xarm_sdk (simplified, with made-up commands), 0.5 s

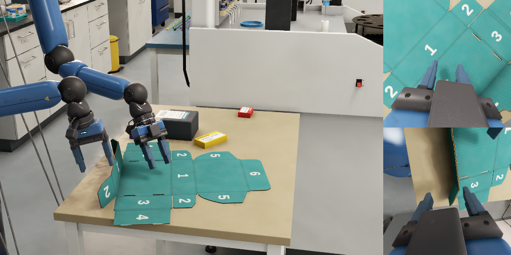R 396 -142 104, 21 6 -98, 94 25 22, 72. L 533 19 46, 41 -32 -86, -67 -74 -5, 45. Base. Camera 950 -1414 746, -20 91 -37, 98 21 -1
right.set_servo_cartesian([395.5, -141.9, 104.1, 167.3, 0.0, 104.6])
right.set_gripper_position(649)
left.set_servo_cartesian([533.4, 19.4, 46.2, -176.8, -30.9, -44.0])
left.set_gripper_position(405)
base.move(0.0, 0.0, 0.0)

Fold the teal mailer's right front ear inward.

right.set_servo_cartesian([368.4, -188.7, 73.6, 170.5, 0.1, 104.7])
left.set_servo_cartesian([519.8, 40.8, 42.4, -181.0, -21.4, -0.2])
left.set_gripper_position(722)
base.move(0.1, 0.2, 0.0)
